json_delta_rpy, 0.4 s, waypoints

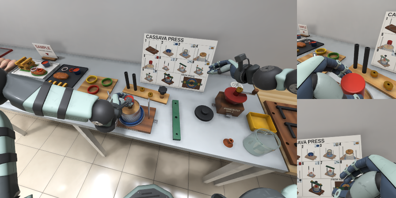R 547 -315 264, 47 66 -58, 81 -59 -1, 21, tips 13 23 104, 18 56 105, 4 55 105, -11 56 102. L 509 50 148, 47 -60 -65, -81 -59 -3, 37, tips 13 -14 104, 19 -64 106, 5 -63 105, -8 -37 47. Base. Head -5 50. Camera 131 -9 605, 63 -6 -77, -9 -100 0

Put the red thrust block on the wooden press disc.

{"right": {"position": {"x": 0.0, "y": 0.3, "z": 0.0}, "thumb": {"thumb_x": 0.0, "thumb_y": 0.1, "thumb_z": 0.0}, "index": {"index_x": 0.9, "index_y": 0.2, "index_z": 0.4}, "middle": {"middle_x": 0.2, "middle_y": 0.3, "middle_z": -0.5}, "ring": {"ring_x": 0.0, "ring_y": 0.2, "ring_z": 0.1}}, "left": {"position": {"x": -1.8, "y": 2.2, "z": -8.0}, "rotation": {"roll": -0.1, "pitch": 0.0, "yaw": 0.0}, "grip": 0.28, "thumb": {"thumb_x": 2.1, "thumb_y": -17.7, "thumb_z": -3.9}, "index": {"index_x": -0.8, "index_y": 9.1, "index_z": -1.4}, "middle": {"middle_x": 0.0, "middle_y": 8.6, "middle_z": -2.2}, "ring": {"ring_x": 0.0, "ring_y": 0.0, "ring_z": -0.1}}, "base": {"forward": -0.1, "left": -0.4, "turn_left": 0.0}, "head": {"pan": 0.1, "tilt": 0.0}}
